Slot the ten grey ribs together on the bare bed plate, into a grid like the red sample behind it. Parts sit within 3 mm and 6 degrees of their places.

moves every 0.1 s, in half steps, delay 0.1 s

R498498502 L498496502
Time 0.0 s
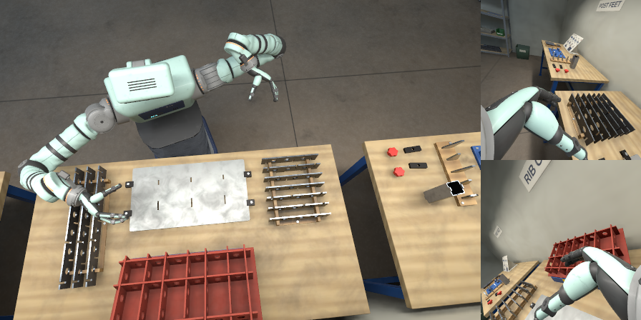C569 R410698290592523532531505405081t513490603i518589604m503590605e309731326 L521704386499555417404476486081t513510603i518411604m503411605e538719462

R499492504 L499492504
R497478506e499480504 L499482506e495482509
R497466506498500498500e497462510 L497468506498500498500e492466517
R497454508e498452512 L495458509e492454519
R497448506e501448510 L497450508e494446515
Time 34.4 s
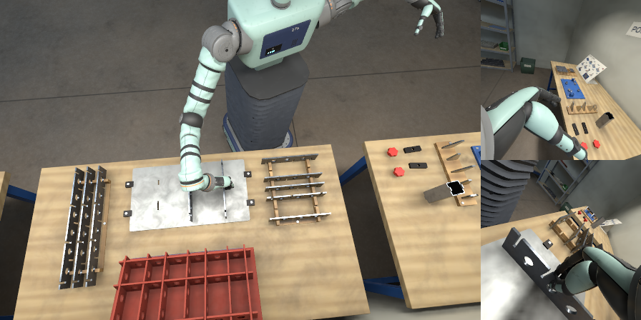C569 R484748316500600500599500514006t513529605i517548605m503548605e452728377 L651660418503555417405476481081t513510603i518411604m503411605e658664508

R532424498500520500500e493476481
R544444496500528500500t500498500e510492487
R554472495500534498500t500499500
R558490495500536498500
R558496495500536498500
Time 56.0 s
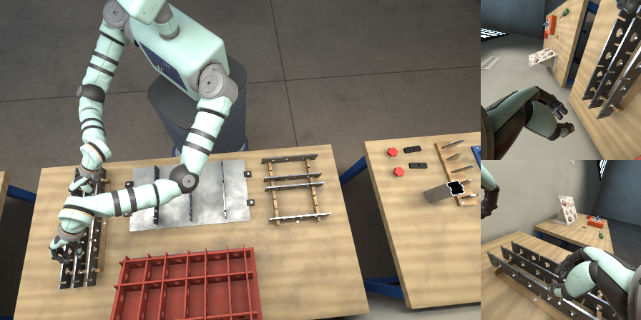C569 R365725297509582444401500484017t512524605i517554605m503554605e361708395 L372708252510582444599500516017t513475605i517446605m503446605e455694308

B506489478
R502496502 B504494487
B502497494
hold
hold
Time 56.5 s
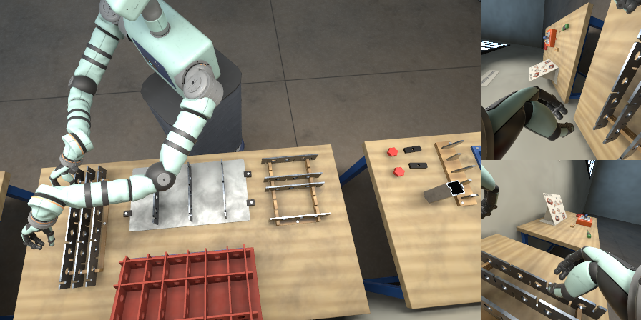C569 R350725306505582443400500491017t512524605i517554605m503554605e353708403 L354708260505582443600500509017t513475605i517446605m503446605e440694309

hold
hold
hold
R502514502 L501516504
R504532499 L504540501
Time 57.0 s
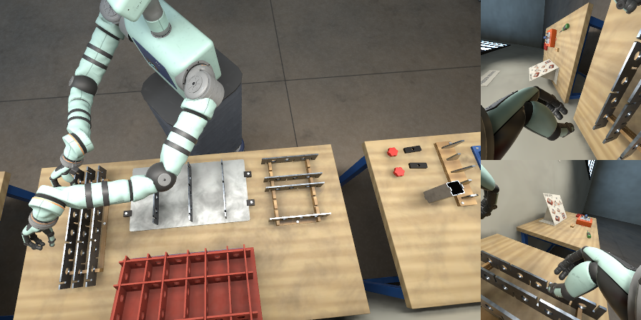C569 R350725305505582443400500491017t512524605i517554605m503554605e353707403 L354708259505582443600500509017t513475605i517446605m503446605e440694309

R508552497 L506566499
R509566495 L504586499
R508566497 L504596499
R504558501498498500500e506510503 L506598499
R502544504e502506502 L504590501
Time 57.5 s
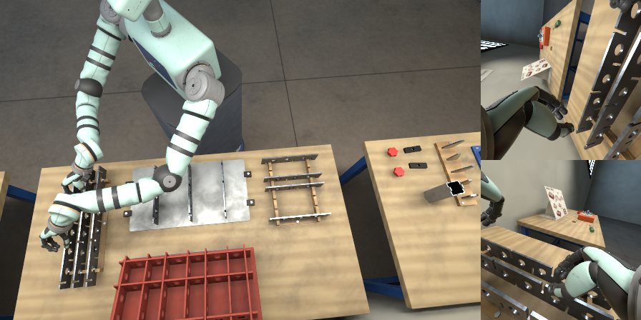C569 R352741304505582443400500491017t512524605i517554605m503554605e356712403 L355728258505582443600500509017t513475605i517446605m503446605e443703311

R501528504 L504576501
R501514504 L504556501
L501534504
L501514504
L502502504
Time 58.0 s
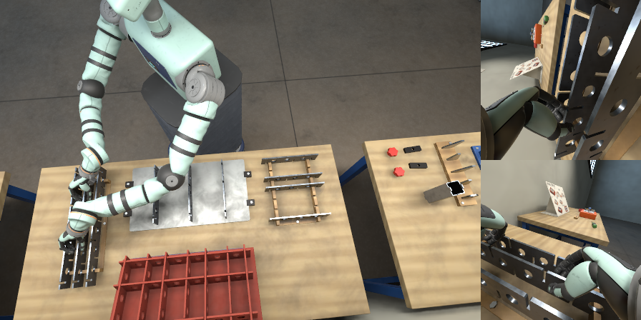C569 R352749303505582443400500491017t512524605i517554605m503554605e357714404 L356748258505582443600500509017t513475605i517446605m503446605e443710314

hold
hold
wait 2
L499494504
L499494506
L499494506
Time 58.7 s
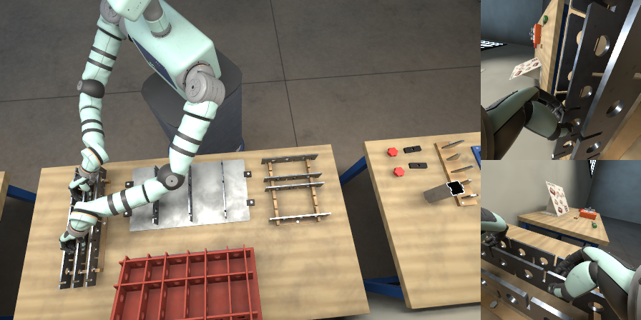C569 R352748303505582443400500491017t512524605i517554605m503554605e357714404 L356748258505582443600500509017t513475605i517446605m503446605e443710315

hold
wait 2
R500498502t500506500i500496500m500495500 L504500501t500494500i500505500m500505500
R502500502502500500500 L506502501
Ri500495500m500495500 Li500505500m500505500
R501496504t500505500i500495500m500495500 Lt500495500i500505500m500505500
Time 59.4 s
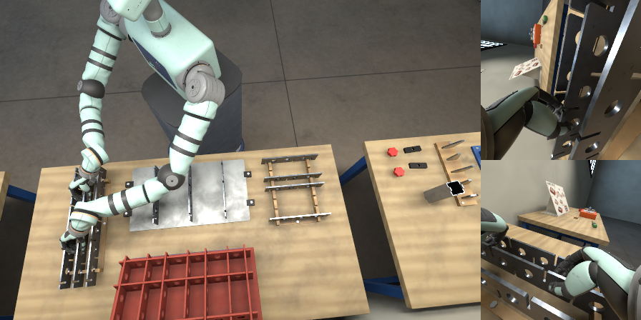C569 R352749303506582443400500491011t512528605i517552605m503551605e357714404 L356749258505582443600500509010t513472605i517449605m503449605e443711315

Rt500505500i500495500m500499500 Lt500495500i500505500m500505500
Rt500505500i500495500 Lt500495500i500505500m500505500
Ri500494500m500501500 Lt500500499i500505500m500502500
Rt501505498i500497498m500497499 Lt500494497i500504498m500502498
Rt501510496i500494497m500495499 Lt501488495i500507496m500504497
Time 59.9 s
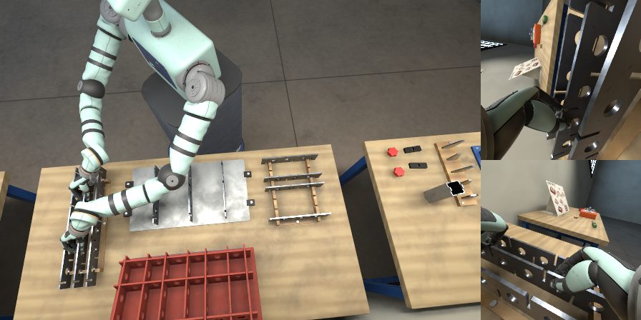C569 R352749303505582443400500491003t513532605i518547606m503549605e357713404 L356749258505582443600500509002t513469605i518454606m503454606e443711315

Rt502515493i499491495m500494497 Lt501483494i499508495m500504497
Rm500495498
Lt501486495
R501494504t501514495m501495498 L501492504i500509497m501505498
R501488504 L501488504
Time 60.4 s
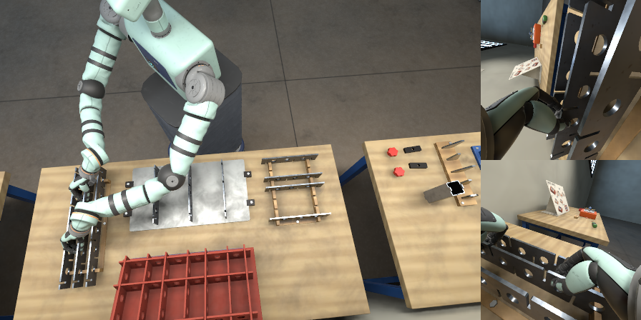C569 R352749303505582443400500491000t513534604i517546605m503547605e357714404 L356749258505582443600500509000t513467604i517454605m503454605e443711315

R501472504 L501472504
R501452506 L501452504
R503426506 L503424506
R503400506e490468487 L503398508
R503390506e490460483 L501386506
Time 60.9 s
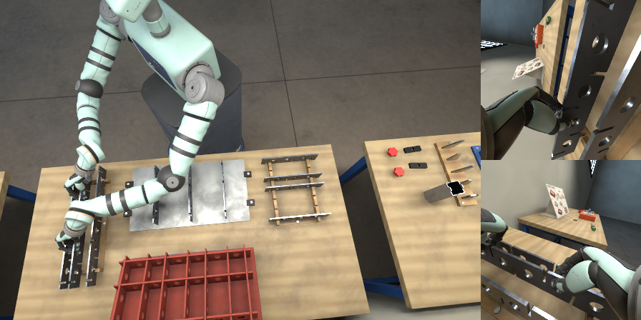C569 R352740303506582444400500491000t512534604i517546605m504547605e356712403 L356740258505582443600500509000t513467604i519454605m504454605e444708313

R501388506e492458483 L503386506498498500500
R505388507498494500500e490458485 L517388508500492500500
R511396509498486500500 L534396512500486500500
R519430510500474500500 L557426517500474500500
R523464509500466500500 L575462523500466498500
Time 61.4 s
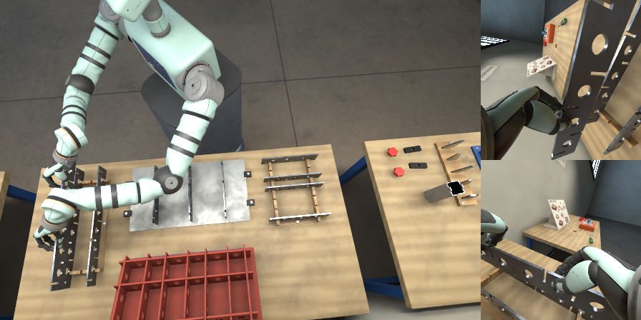C569 R353711304509582443401500485000t512534604i517546605m504547605e353702400 L360711259508582443599500514000t514467604i519454605m504454605e445698308

R525484507500464500500e470492516 L582486524500462498500
R527498507500462500500e464484519 L582498526500462500500
R525502505500462500500e470488518 L580502530500462500500
R527502503498464500500e482496514 L579502532500462498500
R527502503498464498500e489500509 L575502531502462498500
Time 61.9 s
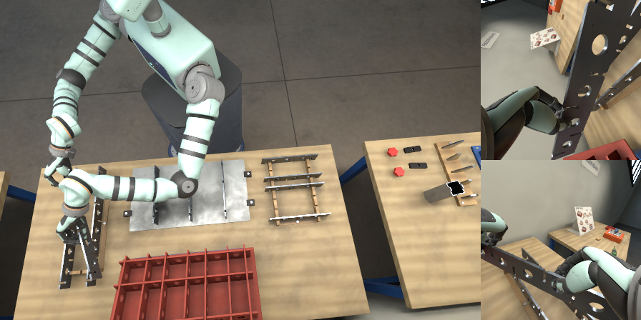C569 R360708305525582449410500456000t512534604i517546605m504547605e346699404 L380708264524582448590501543000t513467604i519454605m504454605e457704306

R526500501500466498500e493500505 L568500530502466498500
R520500501500476500500e498500500 L552500526500474498500e511518505
R512500502500484500500t503514495 L533498518500482498500
R506496503 L515496510500490498500
hold
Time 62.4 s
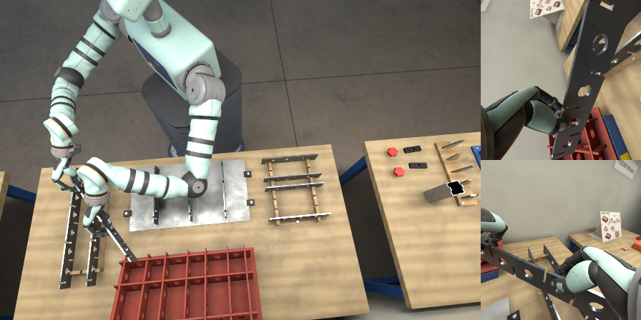C569 R368710304539582459427500431000t512534604i517546605m504547605e344699405 L399710271539582458573500568000t513467604i519454605m504454605e462710308

hold
hold
hold
hold
L503494506
hold
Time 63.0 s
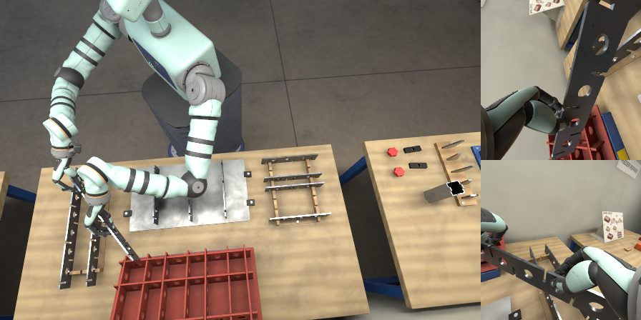C569 R368710304539582459428500431000t512534604i517546605m504547605e344699405 L399710271540582458572500569000t513467604i519454605m504454605e462710308

L501494506
Lt502487495i498510496
hold
R501494506 L501492506
B501497505
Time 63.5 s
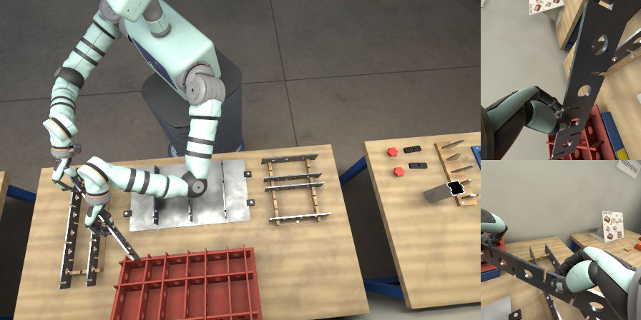C569 R368710304539582459428500431000t512534604i517546605m504547605e344699405 L399710271540582458572500569000t514467604i518454605m504454605e462710308

B503493514
B506489525
B508484535
B510479543
B513476551
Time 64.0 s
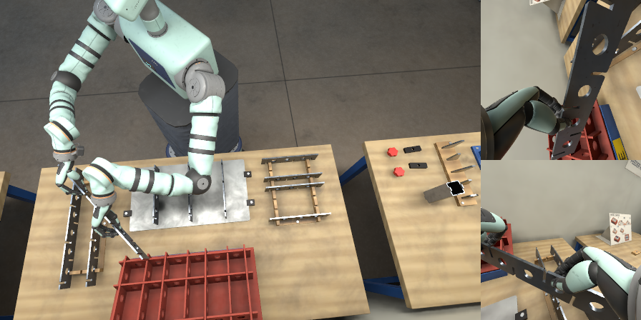C569 R372710301542582462433500426000t512534604i517546605m504547605e341700400 L406710270543582461567500574000t514467604i517454605m504454605e466710312

B515473559
R499494504 B516470566
B517468571
B518466574
B519465576
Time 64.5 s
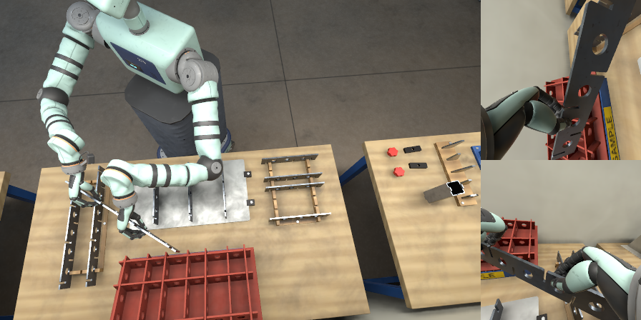C569 R387710292550582473452500412000t512534604i517546605m504547605e333700381 L427710270551582473548500588000t514467604i517454605m504454605e476710325

Lt500487495 B520464578
B520464577
B519466575
B518467572
B517469568
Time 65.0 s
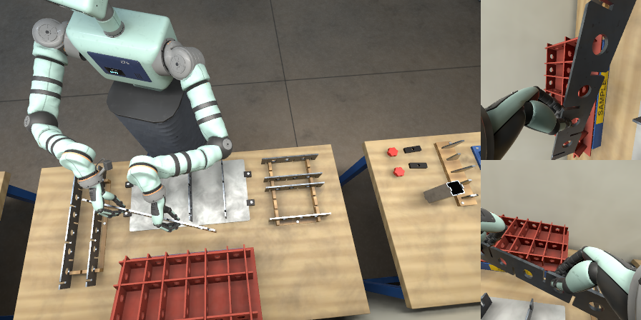C569 R408710287556582489480500402000t512534604i517546605m504547605e330700356 L452710278557582489520500598000t514467604i517454605m504454605e483710344

B515472562
B513475556
B511478548
B509482538
B507486529
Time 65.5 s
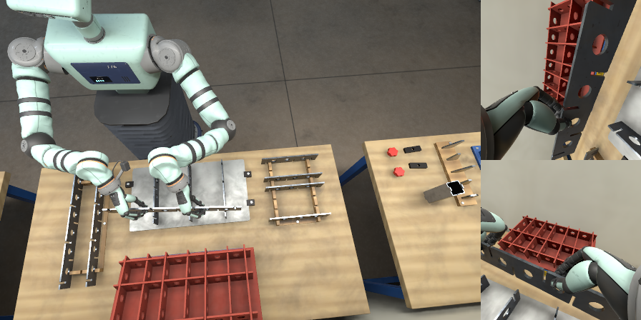C569 R425710287557582502503500400000t512534604i517546605m504547605e334700337 L471710288558582502497500600000t514467604i517454605m504454605e485710360

B505490520
B502495510
hold
hold
Rt503514494m500494497
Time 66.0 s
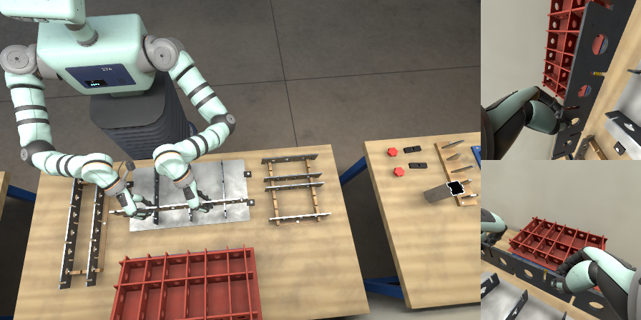C569 R429710287557582506510500400000t512534604i517546605m504547605e335700331 L475710292557582506490500600000t514467604i517454605m504454605e485710365

hold
hold
R494514501 L494512501
R494536503 L494536501
R492554503 L494554501
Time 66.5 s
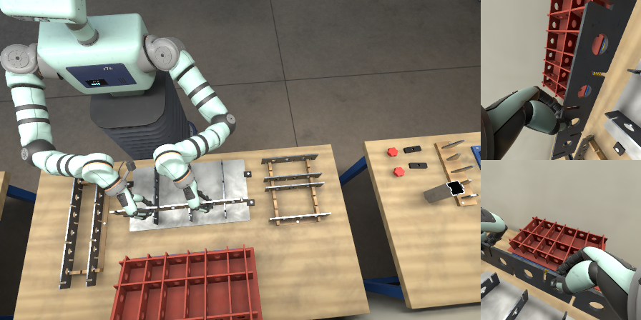C569 R429712287557582506510500400000t512534604i517546605m503547605e335701332 L475712292557582506490500600000t514467604i517454605m504454605e485711365

R492564499498502498500 L492566499498502500500
R492570499 L492570499
R492568501 L492566499498502498500
R492554501 L494554501
R494542503 L496542502
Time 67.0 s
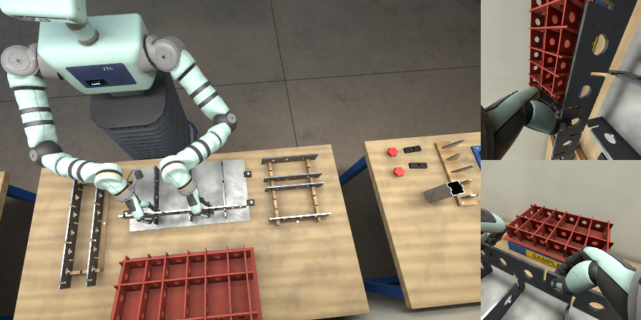C569 R428731287557582505509499400000t512534604i517546605m503547605e333711336 L474731291558581505491501600000t513467604i517454605m504454605e486717370

R494538503 L496536502
R496536502e501510506 L496538502
R496534502e503508506 L496534502
R496532502e503510508 L496530502
R496530502e505510507 L497530504
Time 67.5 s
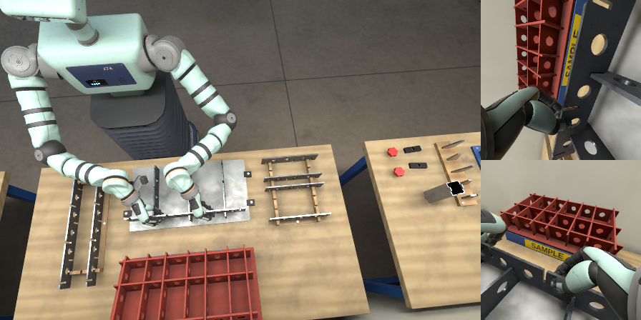C569 R428744286557582505509499400000t513534604i517546605m503546605e332716339 L474743290558581504491501600000t513467604i517455605m504454605e486720373

R494524503e505508505 L496526502
R494512503e502504502 L496512502
hold
hold
hold
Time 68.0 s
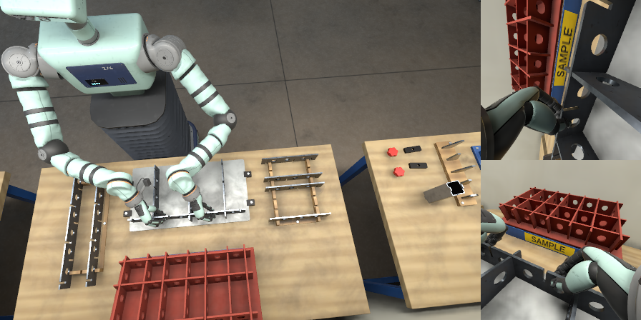C569 R428750287557582505509499400000t513534604i517546605m503546605e333718340 L474750291558581504491501600000t513467604i517454605m504454605e485722375

R496500502t501507498i500496499m500497499 L498498502t500493498i500505498m500503499
Rt499500500i500500501m500499500 Lt500499500i500499500m500500501
Rt500499500i500501500m500501500 Lt500501500m500499500
R498494500t500498500i500501500m500502500 Lt500502500i500498500m500498500
R498476500t500498500i500502499m500503500 Lt500502500i500498500m500498499
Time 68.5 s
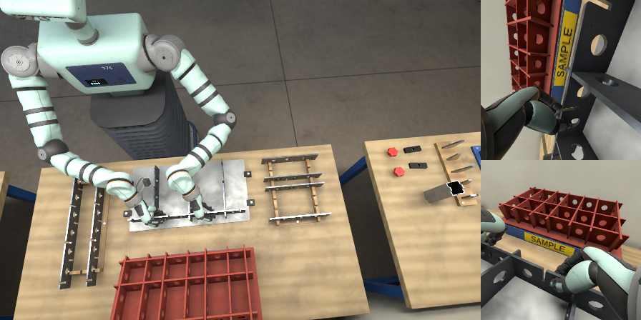C569 R428750287557582504509499400003t513532605i517548606m503547606e333718340 L474750291558581504491501600003t513468605i517453606m504453606e485721375

R496456501498500500500t500498500i500503500m500503500 Lt500503500i500497500m500497500
R484434498495496505500t500494500i500506500m500505500 L496494502t500506500i500494500m500494500
R471420494491488507500
R456438489487482512500
R446466485484476514500i501501500m500502500e449468478 L498492502
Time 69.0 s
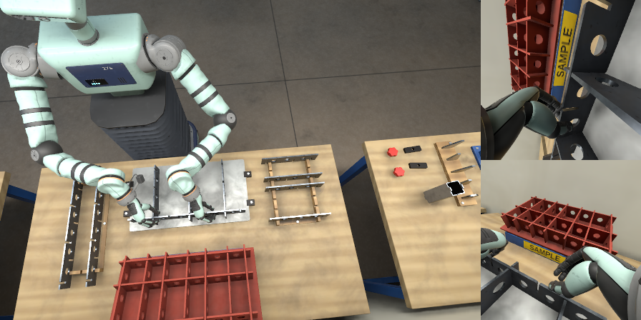C569 R425737285554584503513495401013t513527605i517553605m503552605e329713337 L473750291558581504491501600014t512474605i517448605m504447606e485722375

R443484481482474514500e445472483 L498476502
R441494481482474516500 L494456501500502500500i501500500e503486490
R444494485480474517500 L476438503500506500500e500482484
R446494485480474517500 L457426508500512500500
R446496487482474516500 L429442511500520500500
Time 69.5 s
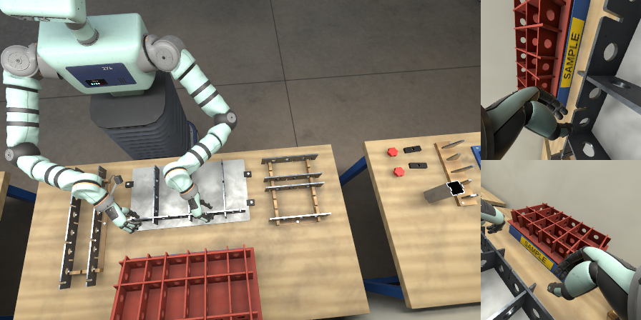C569 R409733280541591499537482409016t513525605i518554605m503554605e315706333 L471742291558582503494501600017t513475605i518446605m504446606e486719373

R446494485482476516500 L407464512500528500500
R448494485482476516500 L399482513502532500500
R450496486482474516500 L397492515502534500500
R450498486482474516500 L397496515500534500500e473504479
R450496486482476516500 L397498515500534500500e473500477
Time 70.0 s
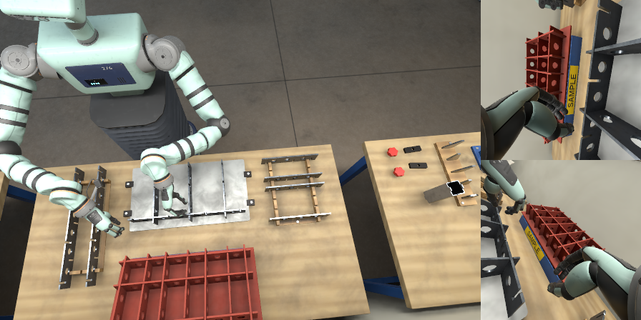C569 R395733275527596490562475425016t513525605i518554605m503554605e303701333 L447733293557581488521501598017t513475605i518446605m504446606e479721368

R450496488482476516500 L399496515500536500500
R450496488482474514500 L399496515500536502500
R450494486480474515500 L399496515500536502500
R450496486480476517500 L401496515500536500500
R450496486482476518500 L403496512500536500500
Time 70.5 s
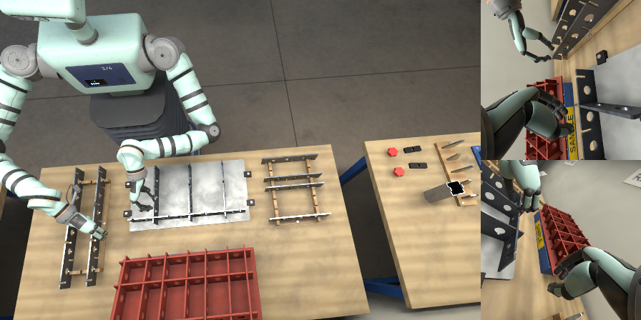C569 R380733271516596477581474448016t513525605i518554605m503554605e294696334 L418733296549581469552501585017t513475605i518446605m504446606e470722362

R450496488482474516500 L403496512502536502500
R450496488480474517500 L401496515502536502500
R450498486480474517500 L401496515500536502500e462484473
R448498487482474516500 L401496513500536502500
R446498487482476516500 L401496513500536502500
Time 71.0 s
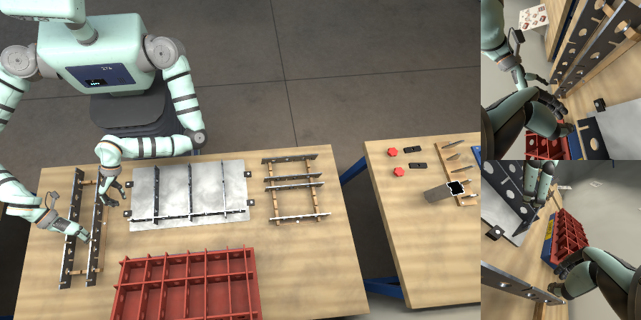C569 R366733266509592463595481474016t513525605i518554605m503554605e286693337 L390733299537581455578500563017t513475605i518446605m504446606e458719355

R446496485480476517500 L403496512500536502500
R446496485480474517500 L403496512500536502500
R448496487482476516500 L401496513500536502500
R450498486484478514500 L401496513500536502500
R463498491487484512500 L407496512500532502500
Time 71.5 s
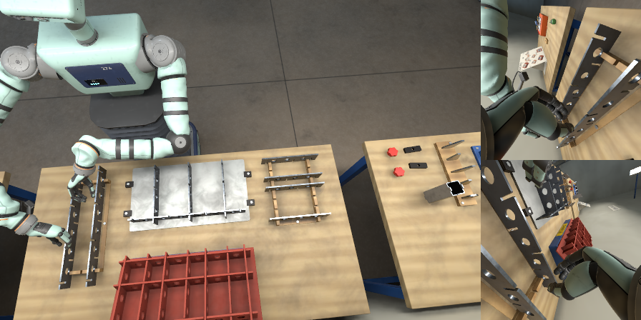C569 R350733261506585448600493500016t513525605i518554605m503554605e281694340 L361733302519582446594499533017t513475605i518446605m504446606e443715349

R477496495491490509500 L417496511500528502500
R490496499 L439496508500522502500
L462496505500514502500
R502496502 L484496502498508502500
L496496502
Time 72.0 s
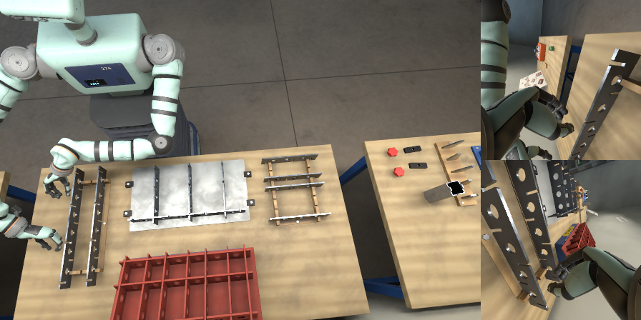C569 R344733259505582443600500509016t513525605i518554605m503554605e280694341 L340733304506582443599499510017t513475605i518446605m504446606e430710346

hold
hold
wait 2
R504496501 L506498501
R506496501 L508498501
R506496503
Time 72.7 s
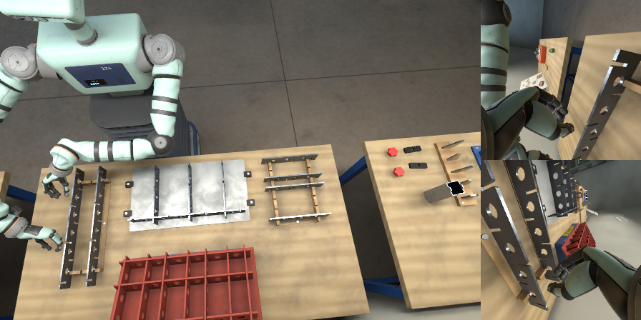C569 R344733258505582443600500509016t513525605i518554605m503554605e280694341 L340733304505582442600500509017t513475605i518446605m504446606e430710346

hold
hold
R502514504 L502514502
R504534503 L502534502
R504550503 L502550502
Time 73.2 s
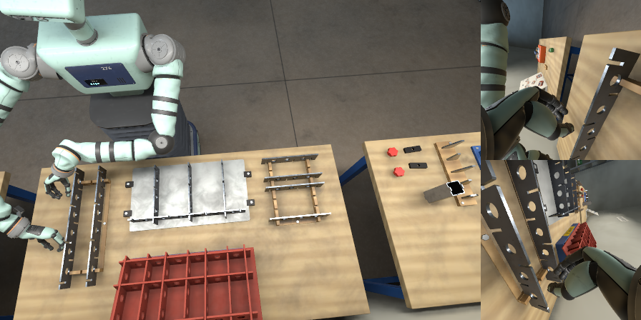C569 R344735259505582443600500509016t513525605i518554605m503554605e280695341 L340735304505582443600500509017t513475605i518446605m504446606e431711347

R502556502498498500500 L502556502500498500500
R502548504 L502548502
R502532504 L502532504500500500500
R502514504 L502514504
hold
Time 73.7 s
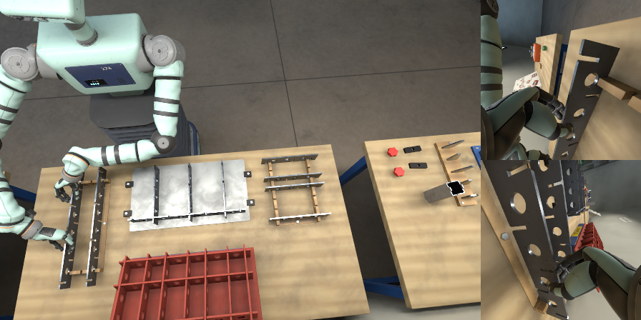C569 R345748259506582443600500510016t513525605i518554605m503554605e283703342 L340748304506582443600500510017t513475605i518446605m504446606e431717350

hold
hold
R502500502t500506500i500494500m500495500 L502500502t500494500i500506500m500506500
R502502502500502500500 L504502501500502500500
Ri500494500m500495500 Lt500494500i500506500m500506500
Rt500505500i500494500m500494500 Lt500494500i500506500m499506500
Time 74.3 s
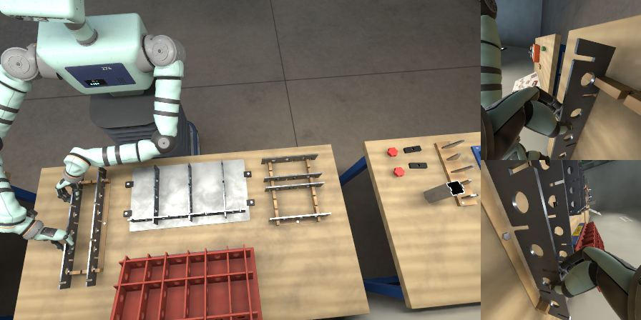C569 R345749259505582443600500509008t513529605i518549606m503550605e283704342 L341749304505582443600500509008t513471605i518451606m504451606e431717351

Rt500505500i500494500m500495500 Lt500495500i500506500m499506500
Rt500505500m500494500 Lt500494499m500506499
Rt500503499i499496498m500498499 Lt501494498i499505498m500502498
R500498502t501508497i499493497m500497498 L502498502t501489496i499508496m501503497
Rt501514494i499490495m501496497 Lt502485493i498511494m501505496
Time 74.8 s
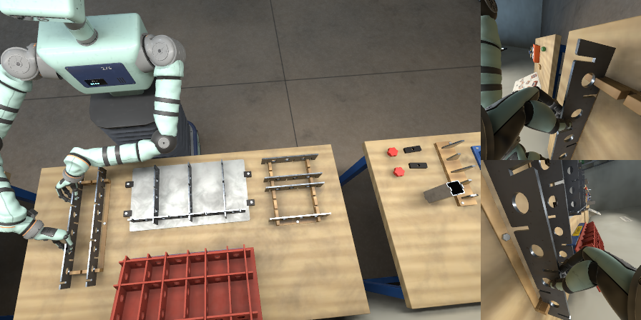C569 R345749259505582443600500509002t513531605i518546606m503546606e283704342 L341749304505582443600500509001t513468605i518454606m503454606e431717351

Rt501516493i499489495m501495497 Lt502486494i499511495
Rt501515494
Lt501487495
R502494504 L502494504i499510496
R502490504e501490496 L502490504
R501480504 L501480504
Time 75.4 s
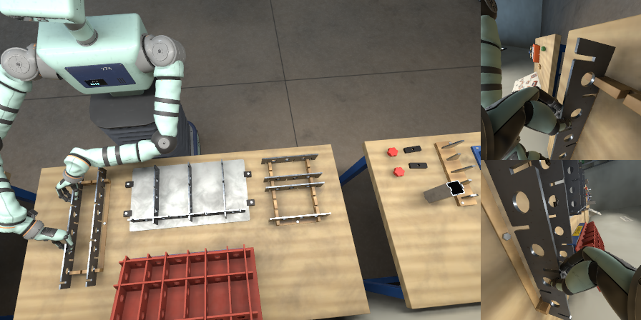C569 R345749259505582443600500509000t513533604i518545606m504546605e283704342 L341749304505582443600500509000t513467604i519454606m504454605e431717351

R501468504500500500500 L501468504500500500500
R504448503 L503450506
R507430505 L507434507
R513422510500504500500 L522424511500504500500
R526424515500510500500 L538424515500510500500
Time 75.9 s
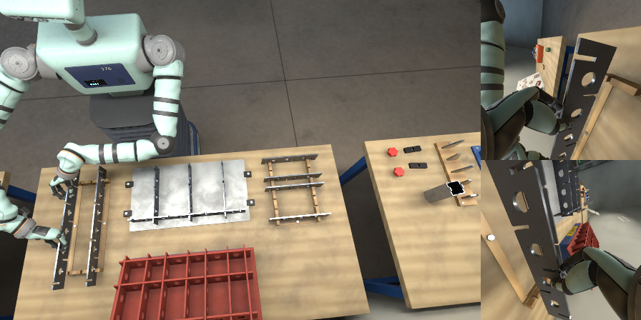C569 R345738259505582443600500508000t513533604i518545606m504546605e281697341 L342738304505582443600500508000t513467604i519454606m504454605e432713348

R541438521500516500500 L565440522500516500500
R552458528500520500500 L586460527500520500500
R560476531500524500500 L596480528500524500500
R563490532500526500500 L601492529500526500500
R561498535500524500500 L601498529502526500500
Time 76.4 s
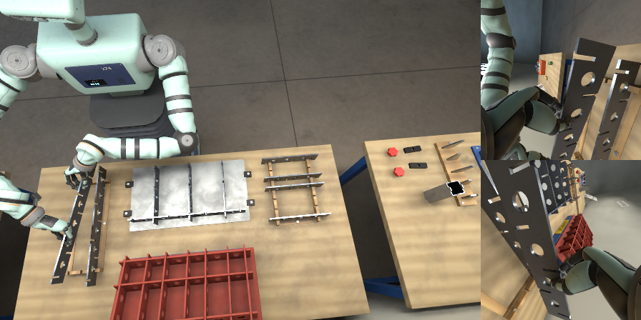C569 R358727265494582443599500490000t513533604i518545606m504546605e281689339 L362727310494582443599500490000t513467604i519454606m504454605e452709347

R559500537500524500500 L600502527502526500500
R559500537500526500500 L600502525500526500500
R561498537500526500500 L600502525500526498500
R563498536500526498500 L600502523502526498500e582488556
R561498538500526498500 L600502521502526500500
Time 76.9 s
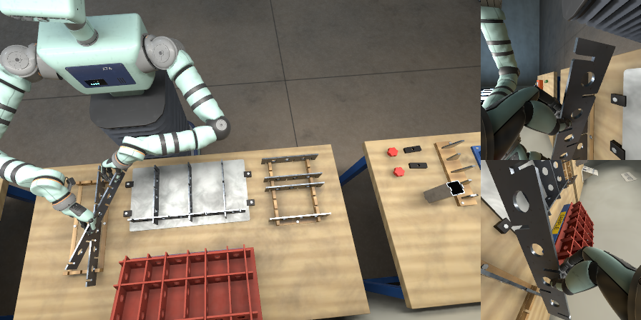C569 R372728273481582446595501468000t513533604i518545606m504546605e292692334 L386728316482582445595500468000t513467604i519454606m504454605e481706359

R559500539500526500500 L600502521500524500500
R559500539500524500500 L597502520500524500500
R553498536498522500500 L585502517502522498500
R544498531498518500500 L571500515502518498500
R531498524500514500500 L552500509500514500500
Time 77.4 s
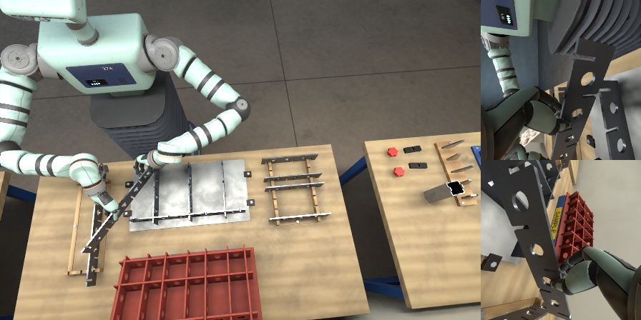C569 R390730283469582452584500445000t513533604i518545606m504546605e309696330 L414729322469582452584500445000t513467604i519454606m504454605e498702375

R518496516500510500500 L531498506500510500500
R507496509 L513496504
hold
L499494504
L499494504
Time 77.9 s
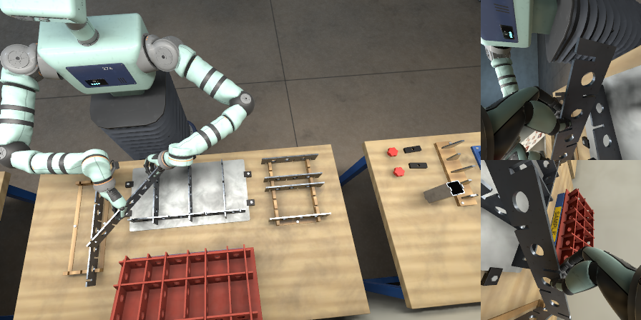C569 R394730286466582454580500440000t513533604i518545606m504546605e316698329 L421730323466582454580500440000t513467604i519454606m504454605e501701380

hold
hold
R496494502 L497496504
R494494503 L495496505
hold
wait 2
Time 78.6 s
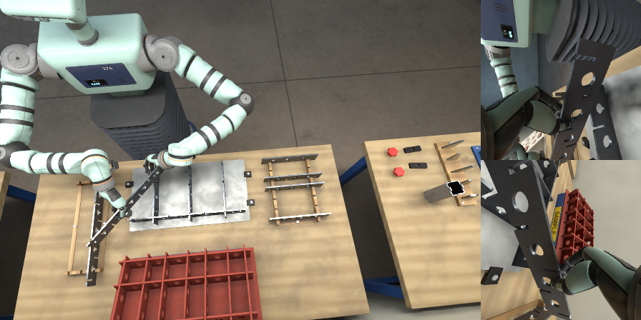C569 R393730286466582454580500441000t513533604i518545606m504546605e316698329 L420730323466582454580500440000t513467604i519454606m504454605e501701380

hold
B498503497
B496510492
B493517485
B490523479
B487529474
